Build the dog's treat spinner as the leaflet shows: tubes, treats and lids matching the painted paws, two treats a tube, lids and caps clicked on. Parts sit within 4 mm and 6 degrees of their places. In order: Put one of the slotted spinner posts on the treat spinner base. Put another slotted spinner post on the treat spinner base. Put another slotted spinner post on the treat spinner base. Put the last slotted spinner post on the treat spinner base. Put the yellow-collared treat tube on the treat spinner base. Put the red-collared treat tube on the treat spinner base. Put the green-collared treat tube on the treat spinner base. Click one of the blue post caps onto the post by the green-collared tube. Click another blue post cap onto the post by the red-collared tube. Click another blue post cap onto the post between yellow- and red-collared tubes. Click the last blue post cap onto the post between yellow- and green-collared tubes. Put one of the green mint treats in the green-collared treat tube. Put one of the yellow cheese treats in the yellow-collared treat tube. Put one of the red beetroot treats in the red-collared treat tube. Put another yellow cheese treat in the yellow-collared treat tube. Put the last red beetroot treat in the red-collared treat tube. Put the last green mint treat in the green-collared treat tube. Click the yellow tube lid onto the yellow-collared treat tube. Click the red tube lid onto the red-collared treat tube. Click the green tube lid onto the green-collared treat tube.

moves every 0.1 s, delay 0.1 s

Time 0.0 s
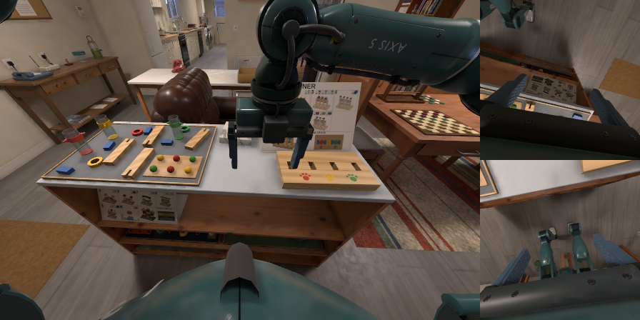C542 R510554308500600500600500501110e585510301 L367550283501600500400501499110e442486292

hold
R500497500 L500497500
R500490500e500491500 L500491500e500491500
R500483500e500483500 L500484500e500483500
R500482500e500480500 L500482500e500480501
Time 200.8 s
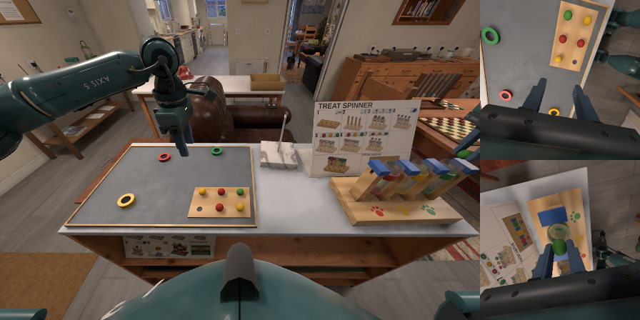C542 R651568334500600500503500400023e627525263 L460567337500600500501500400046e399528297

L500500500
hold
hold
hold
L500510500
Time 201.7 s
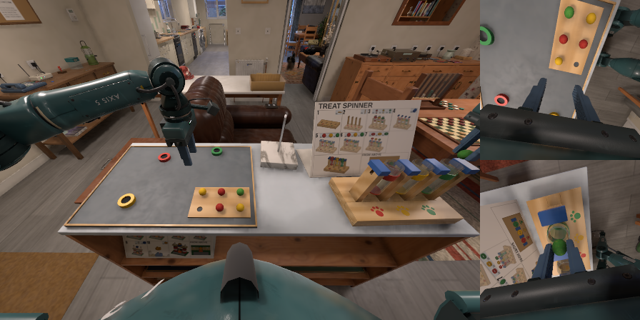C542 R651568334500600500503500400023e627525263 L460579338499600500501500400046e399532297

L503563502
L502549501
L501531501
L501514501
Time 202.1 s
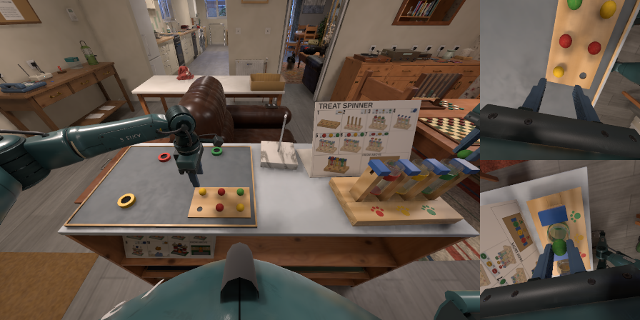C542 R651568334500600500503500400023e627525263 L461603338500600500500500400046e399545297

L500505500
hold
hold
L500507500
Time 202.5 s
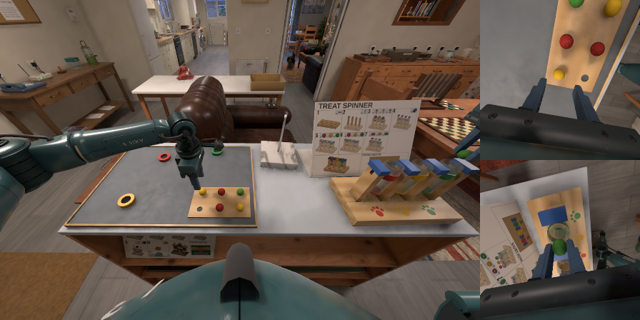C542 R651568334500600500503500400023e627525263 L461605338500600500500500400046e399545297

L499515501
L499524501500501500500
L499528502
L499528501
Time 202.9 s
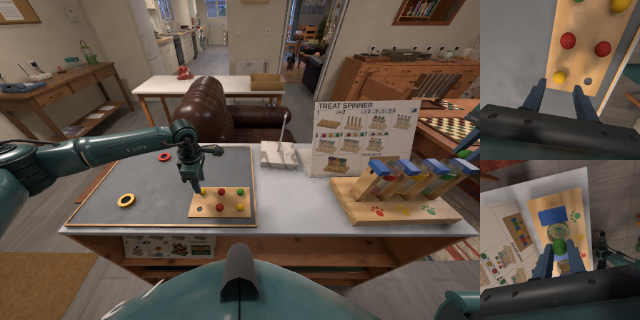C542 R651568334500600500503500400023e627525263 L460613338500600500499500400046e400549297

L500522501
L500515500
L500509500
hold
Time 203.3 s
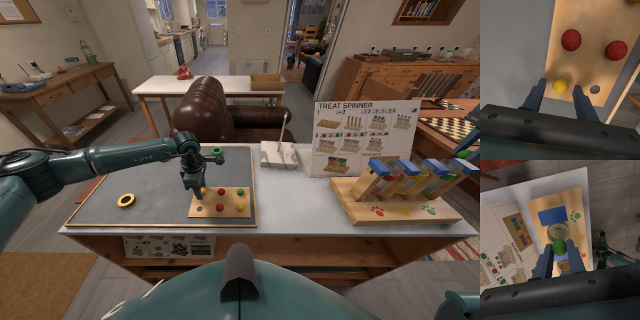C542 R651568334500600500503500400023e627525263 L460620339500600500499500400046e400552296

hold
L500500500
L500500500500500500460
L500500500500500500460
L500500500500500500460
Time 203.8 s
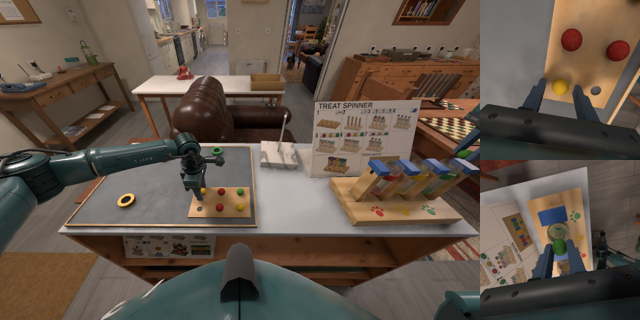C542 R651568334500600500503500400023e627525263 L460621339500600500499500400043e400552296

L500500500500500500466
hold
hold
hold
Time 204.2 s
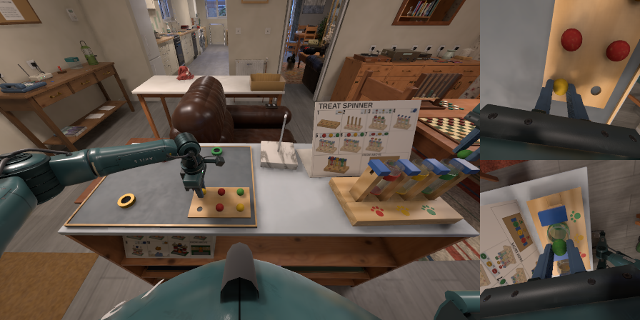C542 R651568334500600500503500400023e627525263 L460621338500600500499500400023e400552296

hold
hold
hold
L501500501
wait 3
R501504500 L498486500500499500500
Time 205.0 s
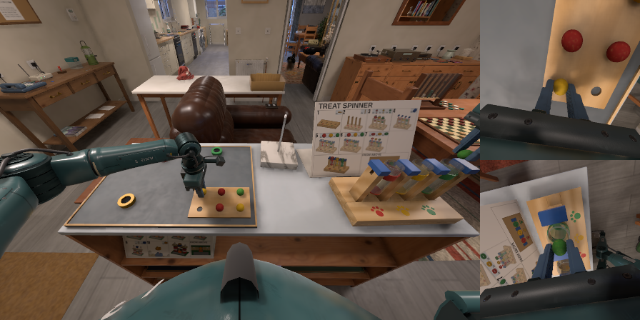C542 R651568334500600500503500400023e627525263 L461621339500600500499500400023e401553296

R501508499 L495471503500497500500
R501513499 L486458510500490500500e490477498
R501515499 L478452515500484500500
R501514499 L472448519500481500500
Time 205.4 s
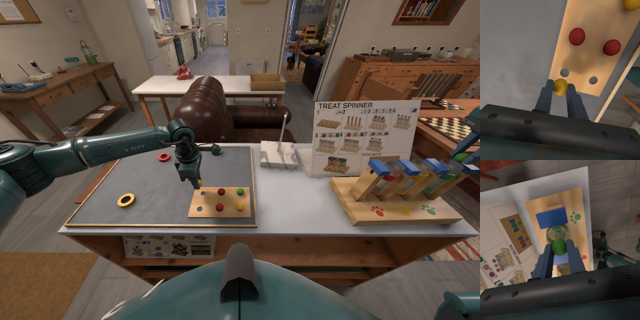C542 R652573334500600500503500400023e628526263 L455605342500600501512501401023e397544296

R501509499500500500519 L471448520499480500500
R500505500 L470448520499480500500
L471449520500480500500
L471449520500480501500
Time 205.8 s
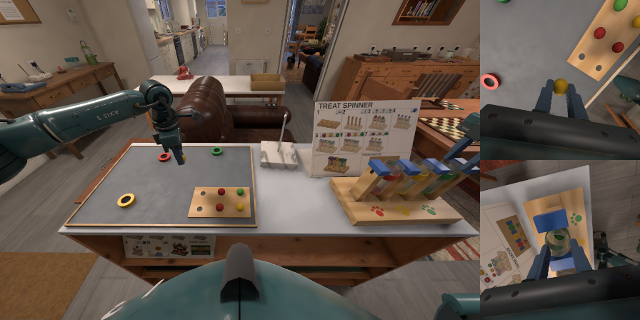C542 R652575333500600500503500400042e628527262 L443584350501600500540500408023e394536294

R500499500 L471448520499480501500
L472448520500480500500
R498498500 L472449520500480500500
R485494501 L472451519500481500500
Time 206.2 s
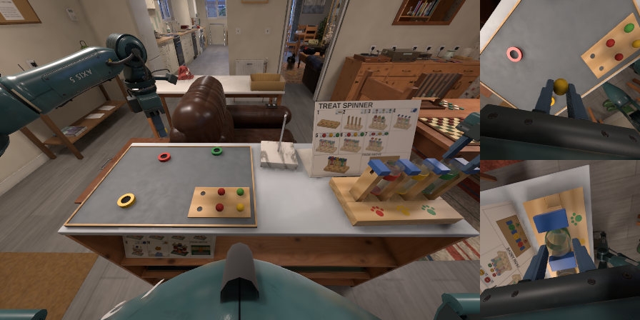C542 R652575333500600500503500400042e628527262 L433565357501600500562500422023e395529294

R469490501 L475456517500483501500e514472504
R451492502 L481468513500488501500e512473501
R438496503500500500504 L488479509500492501500
R432499503 L495491504
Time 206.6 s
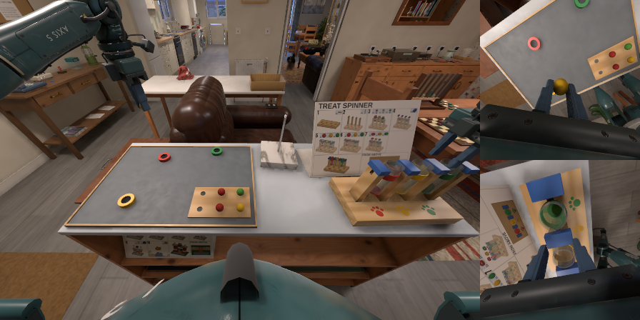C542 R634572334500600500503500400042e629527259 L423548363500600500578500438023e401516296

R430500503 L498497502
R430500503500501501500e495494512 L500500500501500500500
R430500503e493492515 L500500500
R431500503e490490520
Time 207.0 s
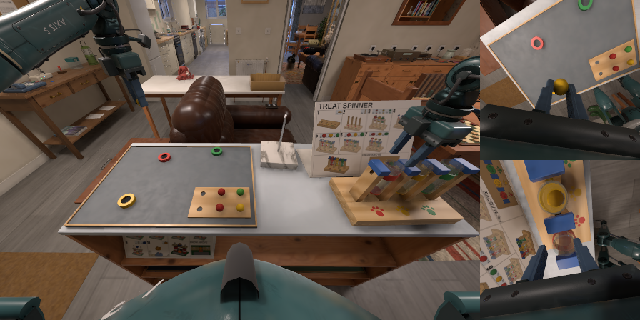C542 R605572335500600500502500400046e628525263 L423547364500600501579500439023e401516296

R431501503
R430500503
R431500503500501500500
R431500503e475487534
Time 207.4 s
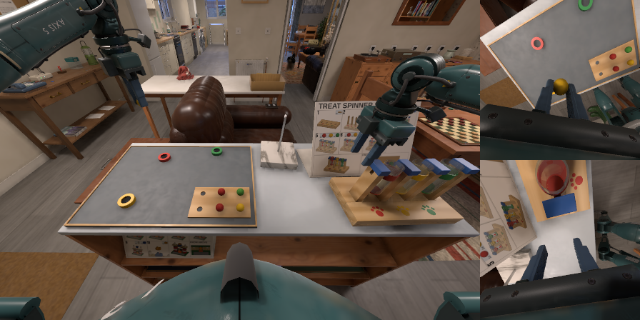C542 R576572336500600500502500400046e621521275 L423547364500600501579500439023e401516296

R431500503
R431500503
R431500503
R432501503e458491534
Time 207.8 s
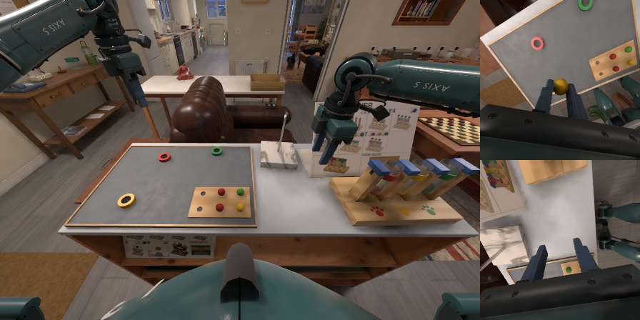C542 R548573336501600500501500400046e607517289 L423547364500600501579500439023e401516296

R432504503e454492532
R436510503500501500500e453497529
R438517503e451503527
R440525503e451509524
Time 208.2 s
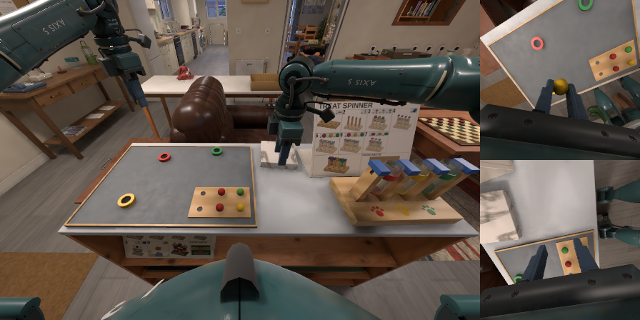C542 R520576337501600500500500400046e587515302 L423547364500600501579500439023e401516296

R442532503e450514521
R443537504
R445539504
R447539503
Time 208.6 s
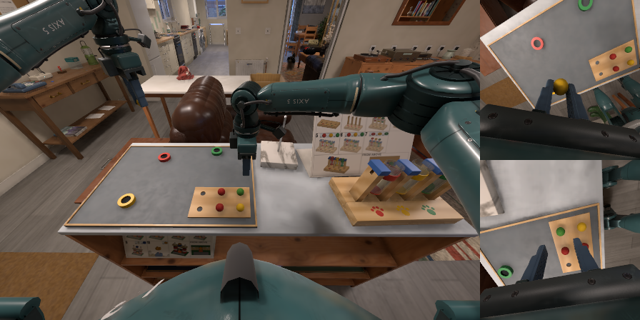C542 R496591338500600499500499400046e565522310 L423547364500600501579500439023e401516296

R451537503501501500500
R463528503
R476518502
R490508502
